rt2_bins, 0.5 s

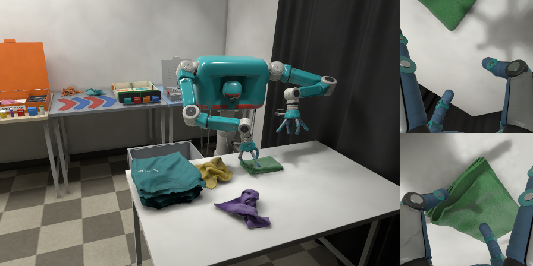R 391 42 857, -5 23 -97, -21 95 24, 65, tips 0 -40 123, 96 0 109, 0 38 123, -96 0 108. L 353 291 998, 34 1 -94, -93 -12 -34, 60, tips 0 37 123, 95 0 110, 0 -37 123, -95 0 110. Base. Camera 1773 -472 1615, -91 15 -39, 15 99 3

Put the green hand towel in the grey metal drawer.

0 129 126 120 128 128 128 134 128 130 128 128 128 128 128 127 128 127 128 128 128 128 128 128 128 128 133 128 128 128 128 128 128 128 128 128 128 128 128 128 128 128
